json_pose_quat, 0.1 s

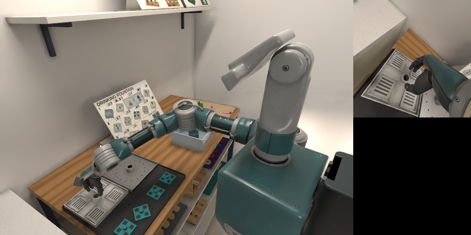R 589 214 941, 1 0 -100, 98 22 1, 43, tips 15 18 124, 24 76 126, 6 76 125, -10 40 66, -21 39 60. Base. Camera -43 392 1565, 61 -63 -48, -73 -68 -3
{"arm": {"position": [0.589, 0.214, 0.941], "rotation": [0.003, 0.626, 0.780, 0.001], "gripper": 0.043, "thumb": [0.015, 0.018, 0.124], "index": [0.024, 0.076, 0.126], "middle": [0.006, 0.076, 0.125], "ring": [-0.010, 0.040, 0.066], "little": [-0.021, 0.039, 0.060]}, "base": [0.000, 0.000, 0.000]}

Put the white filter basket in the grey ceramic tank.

{"arm": {"position": [0.590, 0.215, 0.927], "rotation": [-0.002, 0.626, 0.780, -0.002]}}
